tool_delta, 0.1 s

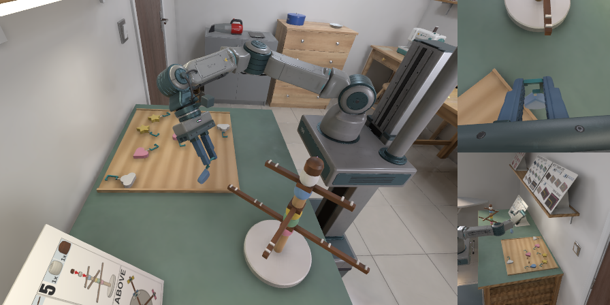R -21 424 479, 45 79 -40, -55 -11 -83, 22. Base. Camera 597, 5 64 77, 100 -8 0

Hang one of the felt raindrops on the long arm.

R528525533504525511478 B500500500
